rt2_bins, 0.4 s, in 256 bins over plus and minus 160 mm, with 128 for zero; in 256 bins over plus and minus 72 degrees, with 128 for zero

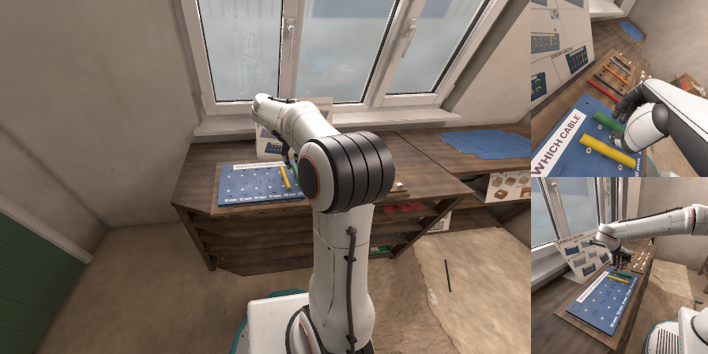R 620 -57 95, -1 0 -100, 0 -100 0, 26, tips 21 43 176, 34 90 178, 9 90 178, -14 57 93, -31 56 84. Base. Head -7 42. Camera 24 146 578, 74 -9 -67, -12 -99 0

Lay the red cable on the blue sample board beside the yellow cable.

0 159 65 127 128 128 128 206 128 128 128 128 128 128 128 128 128 128 128 128 128 128 128 128 128 128 128 128
